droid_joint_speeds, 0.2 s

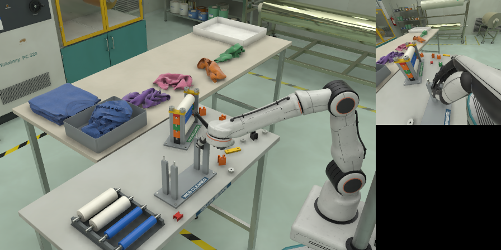R joints -38 10 101 -81 99 135, 604 149 165, 62 -9 -78, -17 -99 -1, 18, tips 21 46 176, 33 85 178, 9 86 177, -15 61 79, -31 59 72. Torso joints 388. Base. Camera -39 1300 1103, 44 -71 -54, -85 -53 0

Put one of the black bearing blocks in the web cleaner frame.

[0.00, 0.19, 0.28, 0.10, -0.40, 0.55, 0.98, 0.000, 0.011, -0.006, 0.000, 0.000, 0.000, -0.001, -0.005, -0.004, 0.000, 0.000, 0.000, 0.000, 0.000, 0.000, 0.000, 0.000, 0.000, 0.00]
